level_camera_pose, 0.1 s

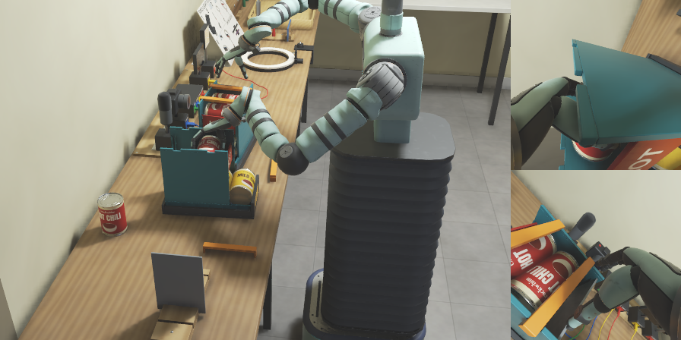R -89 906 2077, 0 100 0, -99 0 14, 81, tips 13 -10 103, 18 89 104, 3 90 105. L -152 992 1688, -16 86 -47, 99 14 -8, 68, tips 12 0 104, 18 -80 105, 3 -81 105. Base. Camera 1177, 0 53 85, 100 1 0
R478726769500600500401500514081t500500500i500500500m500500500 L462748672484586453599514492068t500500500i500500500m500500500 B500500500

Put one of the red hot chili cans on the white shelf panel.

L462749672484587453599514492053t501486499i500509501m500505500
